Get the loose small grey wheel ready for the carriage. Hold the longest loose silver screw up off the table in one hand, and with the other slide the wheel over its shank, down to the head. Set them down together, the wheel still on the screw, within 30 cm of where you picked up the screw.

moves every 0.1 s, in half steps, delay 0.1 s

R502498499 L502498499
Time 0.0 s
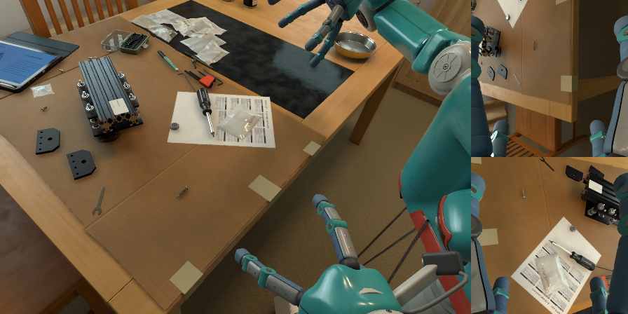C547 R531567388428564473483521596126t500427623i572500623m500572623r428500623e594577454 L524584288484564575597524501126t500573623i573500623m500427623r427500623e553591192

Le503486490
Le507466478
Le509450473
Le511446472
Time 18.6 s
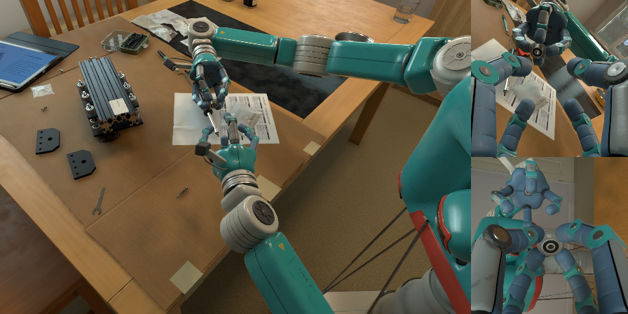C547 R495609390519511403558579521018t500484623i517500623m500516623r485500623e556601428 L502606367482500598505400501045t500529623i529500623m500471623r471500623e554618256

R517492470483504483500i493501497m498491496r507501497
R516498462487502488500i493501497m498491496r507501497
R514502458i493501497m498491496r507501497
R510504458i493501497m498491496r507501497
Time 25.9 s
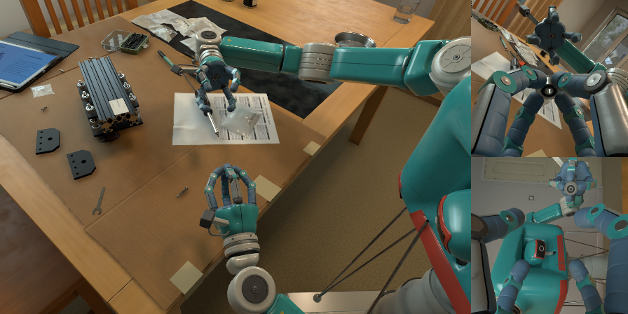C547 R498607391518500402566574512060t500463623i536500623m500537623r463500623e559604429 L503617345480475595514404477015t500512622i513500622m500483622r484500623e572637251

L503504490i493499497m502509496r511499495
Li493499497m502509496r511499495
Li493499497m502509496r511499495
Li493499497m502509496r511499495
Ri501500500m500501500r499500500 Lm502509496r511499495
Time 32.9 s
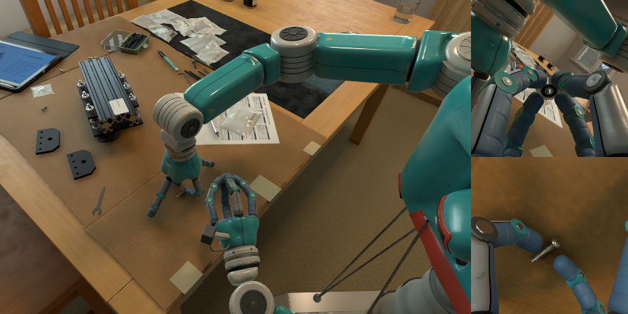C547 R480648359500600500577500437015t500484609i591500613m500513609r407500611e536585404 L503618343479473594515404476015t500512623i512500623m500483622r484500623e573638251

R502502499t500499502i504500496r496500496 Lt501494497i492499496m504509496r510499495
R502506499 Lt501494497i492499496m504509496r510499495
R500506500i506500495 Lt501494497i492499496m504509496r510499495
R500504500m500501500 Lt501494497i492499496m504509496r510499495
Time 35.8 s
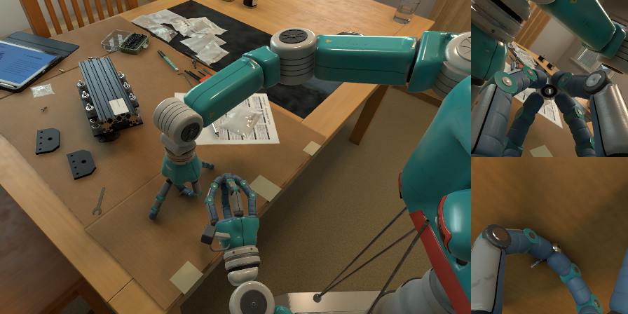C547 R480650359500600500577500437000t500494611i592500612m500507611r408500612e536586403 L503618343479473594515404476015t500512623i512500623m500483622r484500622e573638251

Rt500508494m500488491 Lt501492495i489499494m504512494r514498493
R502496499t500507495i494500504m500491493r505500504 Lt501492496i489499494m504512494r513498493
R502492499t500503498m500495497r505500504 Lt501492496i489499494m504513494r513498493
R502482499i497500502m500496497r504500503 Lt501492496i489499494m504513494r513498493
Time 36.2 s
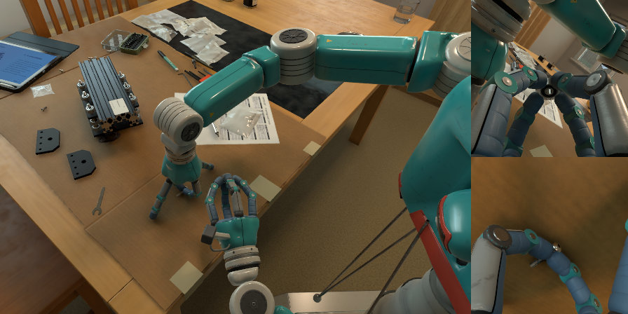C547 R480650359500600500577500437000t500494610i591500613m500506610r410500614e536586404 L503618343479473594515404476014t500511622i512500622m500483622r484500622e573638251

R501472502i497500502r501500500 Lt501492496i489499494m504513494r513498493
R501456508501496502500i498500501m500495497r498500498 Lt501492496i489499494m504513494r513498493
R503446514501490504500 Lt501492496i489499494m504513494r513498494
R504440522502482506500 Lt501492496i489499495m504513494r513498494
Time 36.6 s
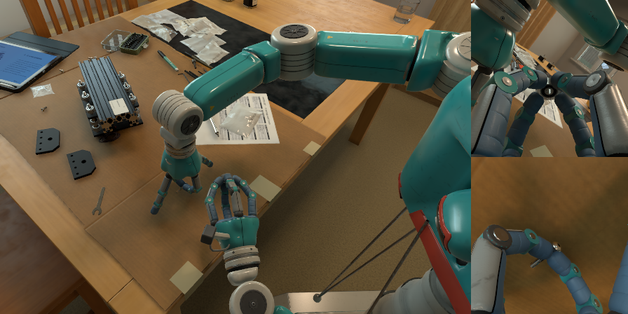C547 R480643360500600500579501438000t500494611i587500616m500507611r414500617e536582406 L503618343479473594515404475014t500511622i512500622m500483622r484500622e573638251

R504436528503476508500 Lt501492496i489499495m504513494r513498494
R507438536505472509500i501500499r495500496 Lt501492496i489499495m504513494r513498494
R509444537506468511500 Lt501492496i489499494m504513494r513498494
R511448534507466512500 Lt501492496i489499494m504513494r513498494
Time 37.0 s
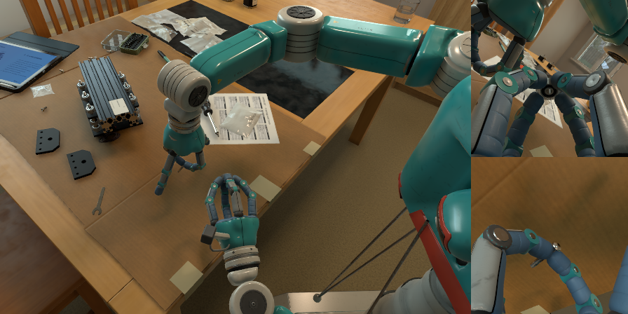C547 R481631366494600503588507454000t500494611i586500616m500507611r414500617e539575414 L503618343479473594515404475014t500511622i512500623m500483622r484500622e573638251

R512452532506468515500 Lt501492496i489499494m504513494r513498494
R513456529506468517500 Lt501492496i489499494m504513493r513498493
R515460524505468519500 Lt501492496i489498494m504513493r513498493
R518462519503470520500 Lt501492496i489498494m504513493r513498493
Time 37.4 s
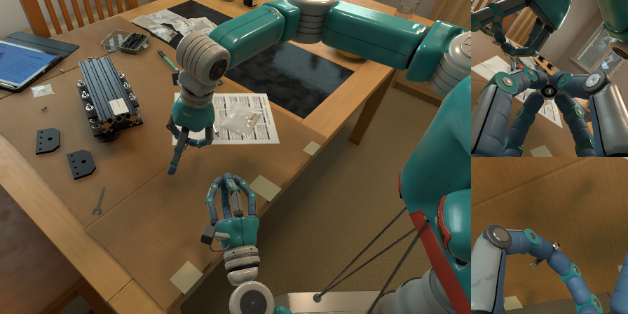C547 R483622373481598504595519477000t500494611i587500615m500507611r413500616e545569423 L503618343479473594515404475014t500511622i512500623m500483622r484500623e573638251

R519466516503470520500 Lt501492496i489498494m504513494r513498494
R519470512501470521500 Lt501492496i489498494m504513494r513498494
R522472507499472522500 Lt501492496i489498494m504513494r513498494
R523474504499472522500 Lt501492496i489498494m504513493r513498493
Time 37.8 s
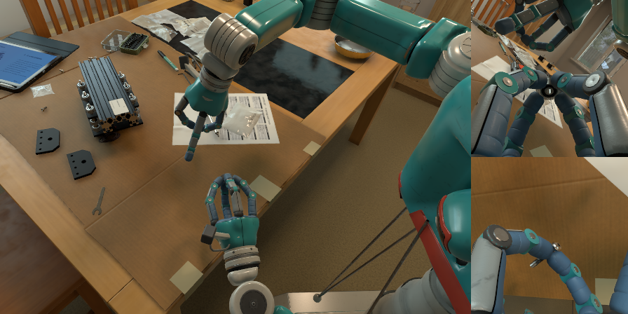C547 R486615376466594499594534499000t500494611i587500615m500507611r413500616e553566432 L503618343479473594515404475014t500511622i512500623m500483622r484500623e573638251

R524478502498472524500 Lt501492496i489498494m504513493r513498493
R526482497496472525500 Lt501492496i489498494m504513493r513498493
R528484496496472523500 Lt501492496i489498494m504513493r513498494
R528484494494474524500 Lt501492496i489498494m504513493r513498494
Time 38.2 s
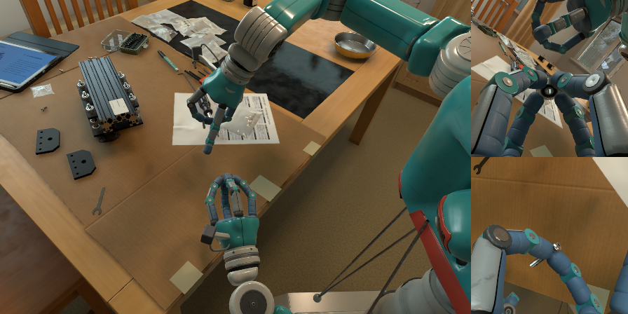C547 R491611376451586489585550517000t500494611i587500615m500507611r413500616e562565440 L503618343479473594515404475014t500511623i512500623m500483622r484500622e573638251

R525488493493476522500 Lt501492496i489498494m504513493r513498494
R517492494496486512500 Lt501492495i489498494m504513493r513498493e488496485
Lt501492495i489498494m504513493r513498493e479490472
Lt501492495i489498494m504513493r513498493e476488469
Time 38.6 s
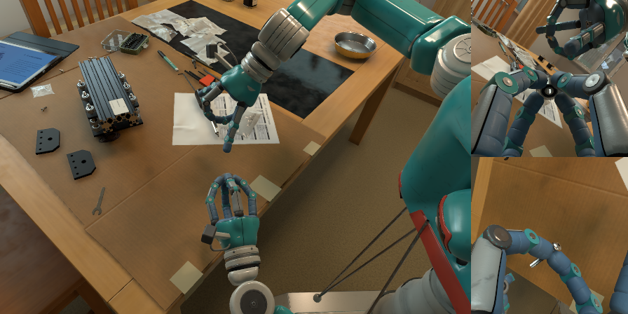C547 R495609374443579479575561526000t500494611i587500615m500507611r413500616e568564444 L503618343479473594515404476014t500511622i512500623m500483622r484500623e571637248

Lt501493496i489498494m504514493r513498494e475488473
L503496501t501493496i489498494m504514493r513498494e476486475
R508496497498494507500 L500496504t501493496i489498494m504514493r513498494e482488485
R518492491495484515500 L498498511t501493496i489498494m504514493r513498493
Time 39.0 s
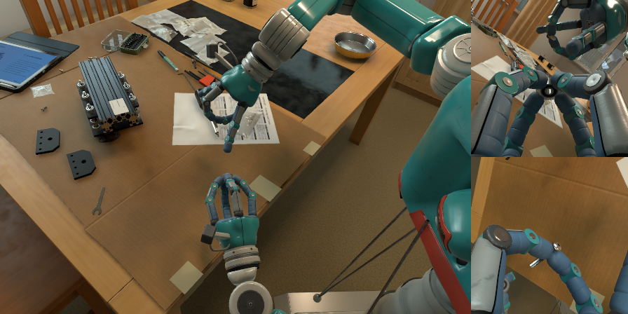C547 R495609374443579479575561526000t500494611i587500615m500507611r413500616e569564444 L503618343479473594515404476014t500511622i512500623m500484622r484500623e567634243

R526492490492478520500 L498498524t501493496i489498494m504514493r513498493
R526490490491478521500 L495496538t501493496i489498494m504514493r513498493
R521492492493482515500 L491496546t501493496i489498494m504514493r513498494
R513494495495488510500 L490496548t501493496i489498494m504514493r513497494
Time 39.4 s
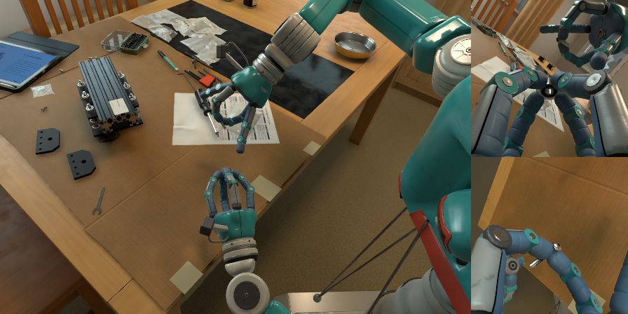C547 R499608372437569465561572533000t500494611i587500615m500507611r413500616e577563448 L502618349479473594515404476014t500511622i512500623m500484622r484500622e565632250

R508496497 L491496540t501493497i489498494m504514493r513497494
L495496527t501493497i489498494m504514493r513497494
L499496513t501493497i489498494m504514493r513497494
Lt501493496i489498494m504514493r513497494
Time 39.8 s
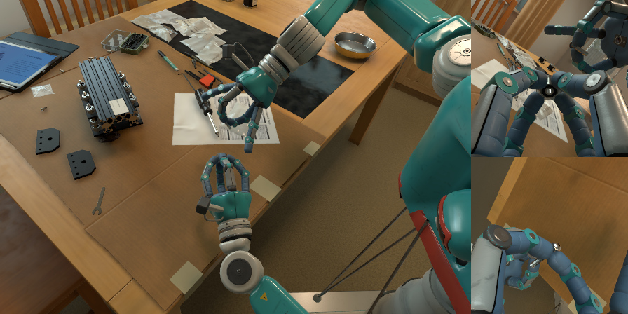C547 R501607371436567462558574534000t500494611i587500615m500507611r413500616e578562448 L500618357479473594515404476014t500512622i512500623m500484622r484500623e564629257

L501498502t501493496i489498494m504514493r513497494
Lt501493496i489498494m504514493r513497494
Lt501493496i489498494m504514493r513497494
L503492501t501493496i489498494m504514493r513497494
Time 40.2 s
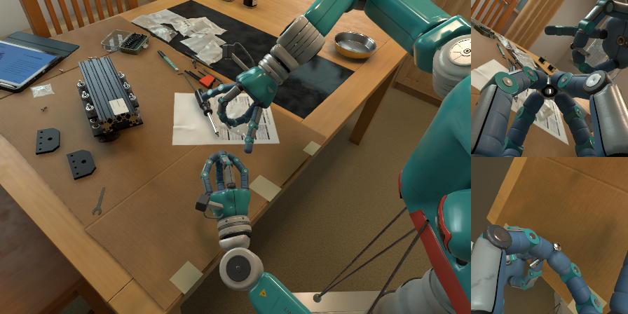C547 R501607371436567462558574534000t500494611i587500615m500507611r413500616e578562448 L500618357479473594515404476014t500511622i512500623m500484622r484500623e564629257

L507482506t501493496i489498494m504514492r513497493e494496496
L510472511503500501500t501493496i489498494m504514492r513497493e492496496
L514466516t501493496i489498494m504514492r513497493e496498500
L520466518t501493496i489498494m505514493r513497494
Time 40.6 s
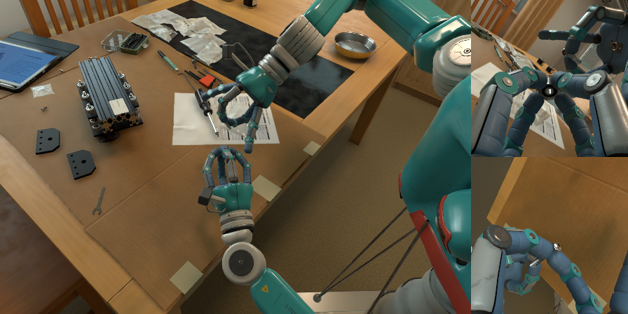C547 R501608371436567462558574534000t500494611i587500615m500507611r412500616e578563448 L501613359479472594515404475014t500511622i512500623m500484622r484500622e563628257

L523468517t501493496i489498494m505514493r513497494
L520476514t501493497i489498494m505514493r513497494
L514484510t501493497i489498494m504514493r513497494
L510490505t501493497i489498494m504514493r513497494
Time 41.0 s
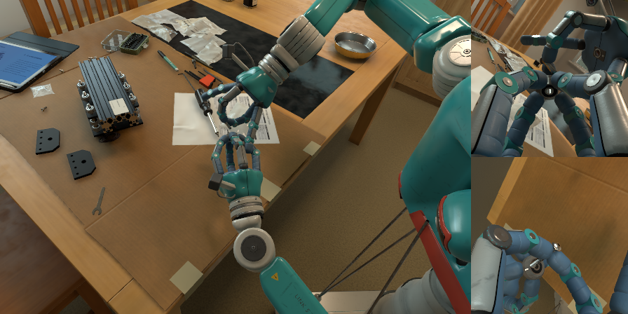C547 R501607371436567462558574534000t500494611i587500615m500507611r412500616e578562448 L505608363479472594515405475014t500512622i512500623m500484622r484500623e563628256

Lt501493496i489498494m504514493r513497494
Lt501493496i489498494m504514493r513497494
Lt501493496i489498494m504514493r513497494
Lt501493496i489498494m504514493r513497494
L499496498t501493496i489498494m504514492r513497493
L497492497t501493496i489498494m504514492r513497493
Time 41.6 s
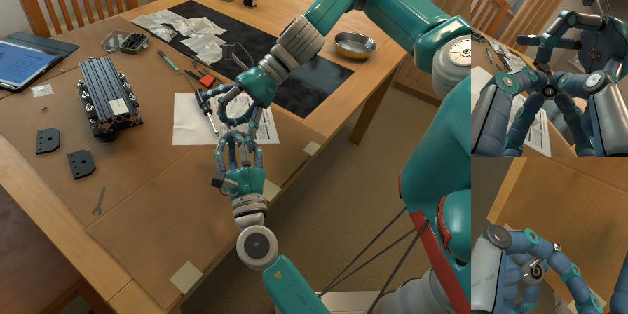C547 R501607371436567462558574534000t500494611i587500615m500507611r412500616e578563448 L506608363479472594515405475014t500511622i512500623m500484622r484500623e563628256

L492490496t501493497i489498494m504514493r513497494
L493488498t501493496i489498494m504514493r513497494
L494490502t501493496i489498494m504514493r513497494
L497494503t501493496i489498494m504514493r513497494
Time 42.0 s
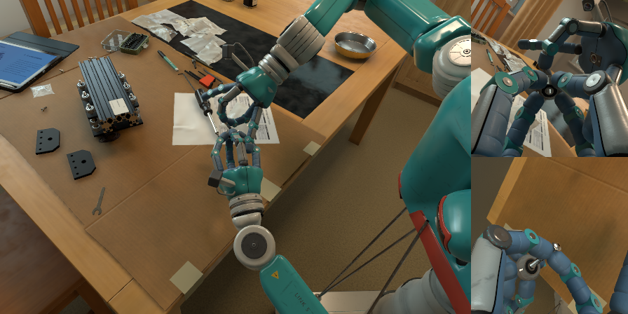C547 R501607371436567462558574534000t500494611i587500615m500507611r412500616e578562448 L504607362479472594515405474014t500512622i512500623m500484622r484500623e561627256

Lt501493497i489498494m504514493r513497494
L503498503t501493497i489498494m504514493r513497494
L503496503t501493497i489498494m504514493r513497494
Lt501493496i489498494m504514493r513497494
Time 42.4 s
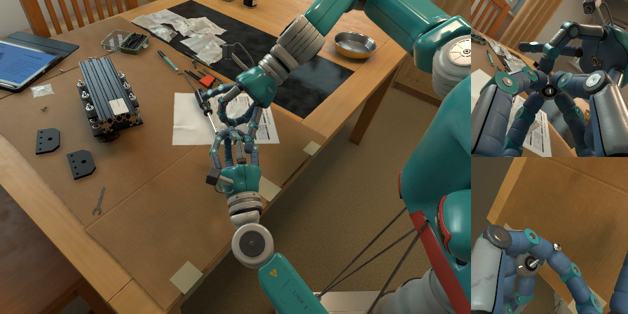C547 R501607371436567462558574534000t500494611i587500615m500507611r412500615e578563448 L504606363479472594515405475014t500512623i512500622m500484622r484500623e561626257

L503494501t501493496i489498494m504514493r513497494
L505494502t501493496i489498494m504514493r513497494
L505494502495494498500t501493496i489498494m504514492r513497493
L505494502487484494500t501493496i489498494m504514492r513497493
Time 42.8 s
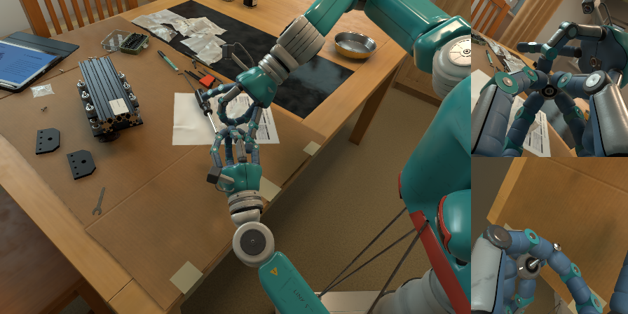C547 R501607371436567462558574534000t500494611i587500615m500507611r412500615e578562448 L504606363479472594515404475014t500511622i512500622m500484622r484500623e561626256

L505492502483478489500t501493496i489498494m504514493r513497493
Rt500502499m500494496 L506490504483476487500t501493496i489498494m504514493r513497494
L506490504481476490500t501493496i489498494m504514493r513497494
L504492505481476490500t501492496i488498493m504515492r514497493
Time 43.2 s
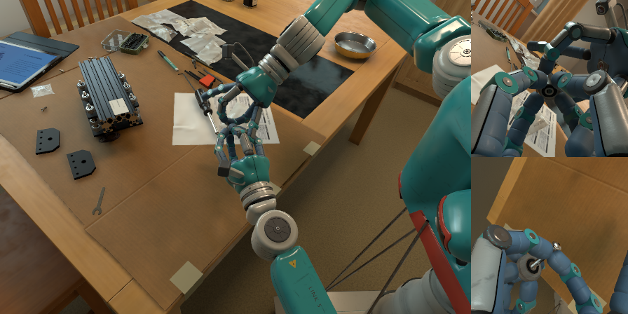C547 R501607371436567462558574534000t500494611i587500615m500507611r412500615e578562448 L505605364463485592511401489014t500511622i512500622m500484622r484500622e550616246

Rt500504497i500500501m500493495 L500496504486478490500t501491495i487498492m504517491r516497491
Ri498500501m500492494r498500498 L498498505489484493500t501490494i485498491m504518489r518497490
Rt500505496i497500502r499500499 L498498505492490496500t501491495i487498493m504517491r516497492
Rt500506496m500491493 Lt501493497i490498495m504514493r513497494
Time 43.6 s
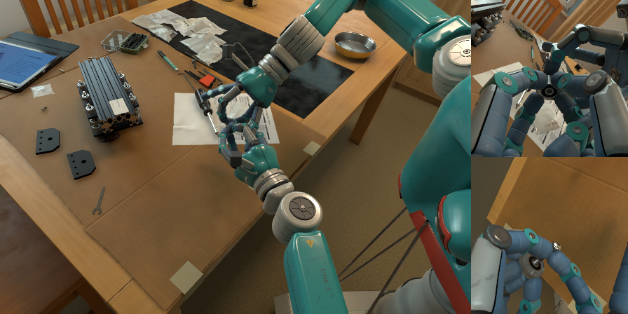C547 R501607371436567462558574534000t500494611i586500616m500507611r412500616e578563448 L505605365450497586506400500014t500511622i512500622m500484622r484500622e543604247

Ri496500502m500490492r499500499 Lt501494497i490498495m504514493r513497494
Rt500507495i496500503m500489491r499500499 Lt501493497i489498495m504514493r513497494
Lt501493496i489498494m504514492r513497493
Rt500508494i495500503m500487490r499500499 L501496502t501493496i489498494m504514492r513497493
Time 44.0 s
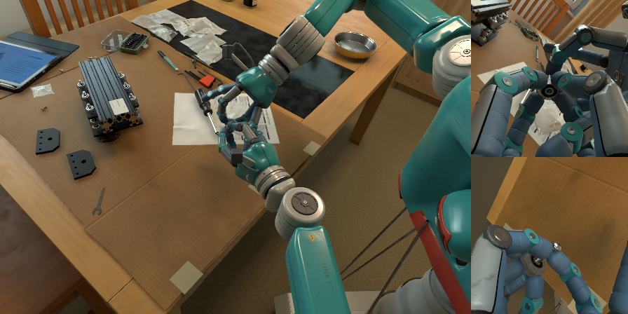C547 R501607371436567462558574534000t500494611i582500618m500507611r416500618e578563448 L504605365449498586506400501014t500511622i512500622m500484622r484500622e543604247

L499498503t501493496i489498494m504514493r513497494
L498498505t501493496i489498494m504514493r513497494
L498498505t501493497i489498495m504514493r513497494
Ri498500501m500487489r497500498 L498496505t501493497i489498495m504514493r513497494
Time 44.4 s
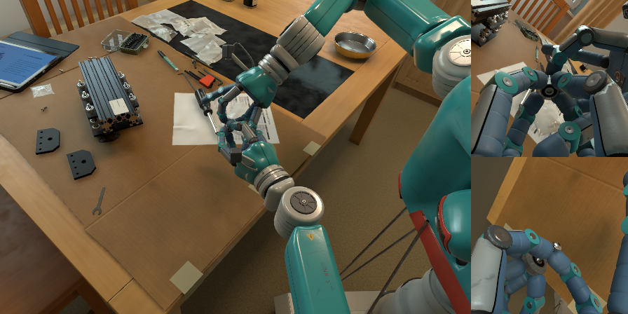C547 R501607371436567462558574534000t500494611i578500621m500507611r418500619e578563448 L504605365449498586506400501014t500511622i512500622m500484622r484500622e543604248

Rt500507494i498500501r496500498 Lt501493496i489498494m504514492r513497493
Rt500504497i499500500m500493495r499500499 Lt501493496i489498494m504514493r513497494
Rt500499500i501500500m500500501r501500500 L500498500t501493496i489498494m504514493r513497494
Rt500498500m500502500r501500501 Lt501493497i489498494m504514493r513497494
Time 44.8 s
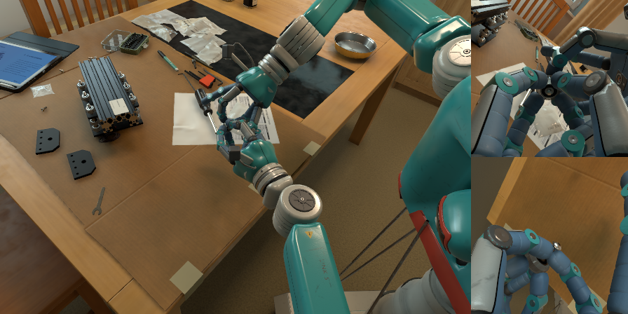C547 R501607371436567462558574534000t500494611i577500621m500507611r417500619e578563448 L503605366449498586506400501014t500511622i512500623m500483622r484500622e543604248

Rt500497500m500503500 Lt501493497i489498494m504514493r513497494
Rt500495500i501500499m500505500r499500500 Lt501493497i489498494m504514493r513497494
Rt500488500i508500495m500512500r493500495 Lt501493496i489498494m504514493r513497494
Ri510500494r493500495 Lt501493496i489498494m504514493r513497494
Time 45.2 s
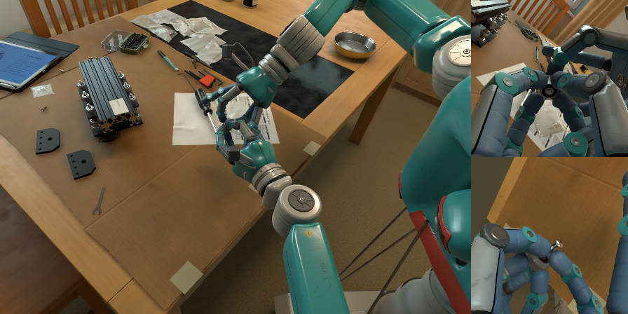C547 R501607371436567462558574534006t500490611i578500621m500510611r417500619e578562448 L503605366449498586506400501014t500511623i512500623m500483622r484500623e543604248

Ri511500493r490500492 Lt501493496i489498494m504514493r513497494
Ri510500493r491500493 Lt501493496i489498494m504515492r513497493
Ri508500494 Lt501493496i489498494m504515492r513497493
Ri507500495r495500496 Lt501493496i489498494m504515492r513497493
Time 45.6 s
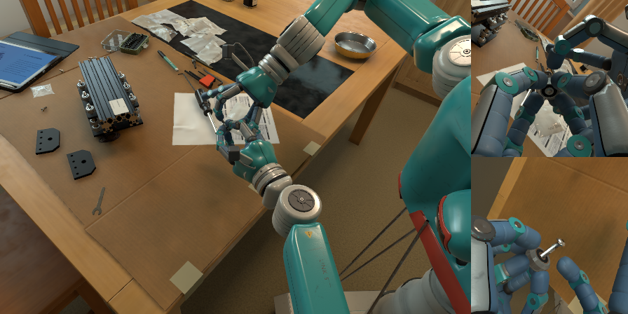C547 R501607371436567462558574534025t500481611i591500613m500519611r410500614e578562448 L503605366449498586506400501014t500511622i512500623m500483622r484500622e543604248

Rr497500497 Lt501493497i489498494m504515493r513497494
Rr498500498 Lt501493497i489498494m504515493r513497494
Ri502500498r497500498 Lt501493497i489498494m504515493r513496494
Rr495500496 Lt501493496i489498494m504514492r513497494
Rr495500495 Lt501493496i489498494m504514492r513496494
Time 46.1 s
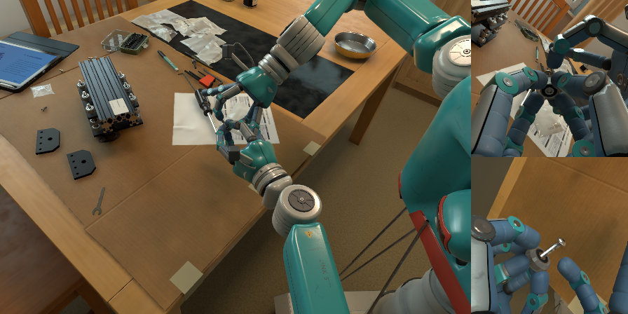C547 R501607371436567462558574534026t500480611i595500610m500520611r407500612e578562448 L503605366449498586506400501014t500511623i512500623m500484622r484500623e543604248

R500498500497496499500r497500497 Lt501493496i489498494m504514492r513496494
R500498500492490496500r497500497 Lt501493496i489498494m504514492r513496493
R500500504486482492500r496500496 Lt501493496i489498494m504515492r513496493
R498498507483476489500r497500497 Lt501493496i489498494m504515492r513496493
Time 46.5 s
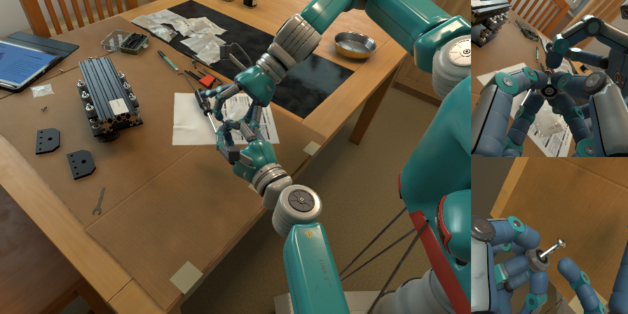C547 R501608371441567454558574534026t500480611i594500610m500520611r407500612e579562449 L503605366449498586506400501014t500511622i512500623m500484622r484500622e543604248

R495498508481474488500 Lt501493496i489498494m504515492r513496494
R491498510479474489500r498500498 Lt501493496i489498494m504515492r513496494
R492498512478474487500r496500496 Lt501493496i489498494m504515492r513496494
R492498512478472487500e483528495 Lt501493496i489498494m504515492r513496493
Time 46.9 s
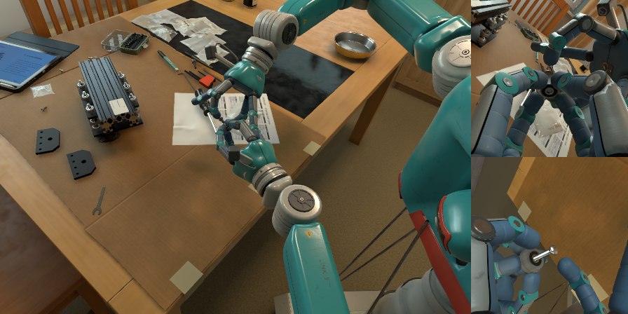C547 R499608373460562433559574534026t500480611i594500610m500520611r408500612e580564449 L503605366449498586506400501014t500511622i512500623m500484622r484500623e543604248

R492498507479472489500 Lt501493496i489498494m504515492r513496493
R494496507481476490500 Lt501493497i489498494m504515492r513496494
R498496505486482492500 Lt501493497i489498494m504515492r513496494
R500496504490486495500 Lt501493497i489498494m504515492r513496494
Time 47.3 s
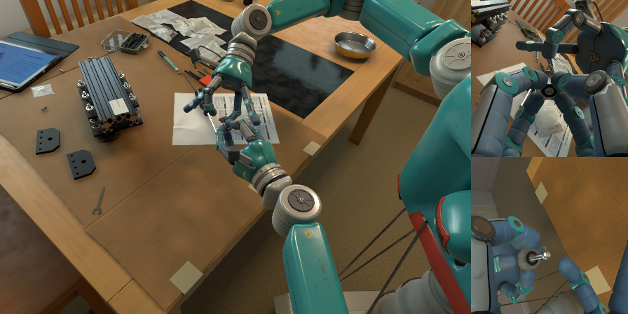C547 R498608374475556421559574534026t500480611i595500610m500520611r408500612e576570448 L503605366449498586506400501014t500511623i512500623m500484622r484500623e543604248

R499498503 Lt501493496i489498494m504515492r513496494
Rr498500498 Lt501493496i489498494m504515492r513496494
R502498499500500500500 Lt501493496i489498494m504515492r513496494
Lt501493496i489498494m504515492r513496494
Rr498500498 Lt501493496i489498494m504515492r513496494
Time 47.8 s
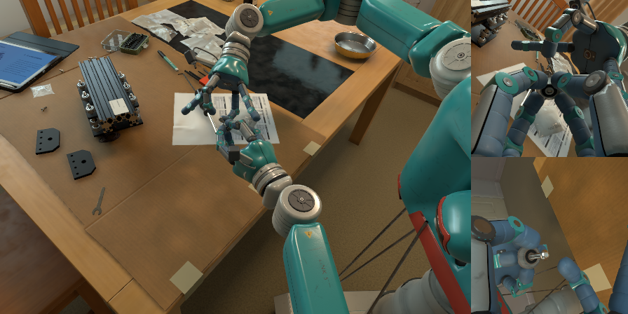C547 R497608374478554419558574534026t500480611i595500610m500520611r409500613e575572448 L503605366449498586506400501014t500511622i512500623m500484622r484500623e543604248

Lt501493496i489498494m504515492r513496493
R501496502t500505500m500495500r495500495 Lt501493496i489498494m504515492r513496493
R500496506 Lt501493496i489498494m504515492r513496493
R499496509t500505500m500495500 Lt501493497i489498494m504515492r513496494
R500498506t500504500m500494500 Lt501493497i489498494m504515492r513496494
Rt500504500m500495500 Lt501493497i489498494m504515492r513496494
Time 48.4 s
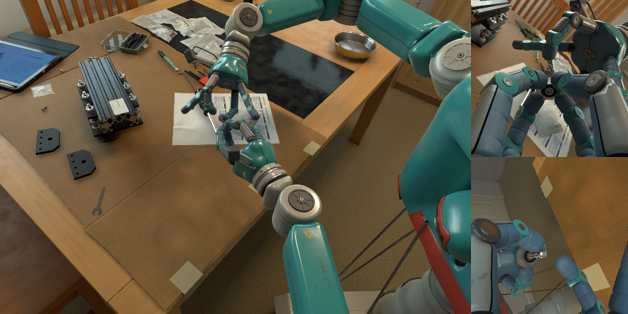C547 R497608376478554419558574534016t500486611i595500610m500515612r408500612e575572448 L503605366449498586506400501014t500511622i512500623m500484622r484500622e543604248

Rt500504500m500494500 Lt501493496i489498494m504515492r513496494
Rm500497499 Lt501493496i489498494m504515492r513496494
R503496497t500502498i501500499m500495497r496500497 Lt501493496i489498494m504515492r513496494
Rt500501500m500499500r496500496 Lt501493496i489498494m504515492r513496494
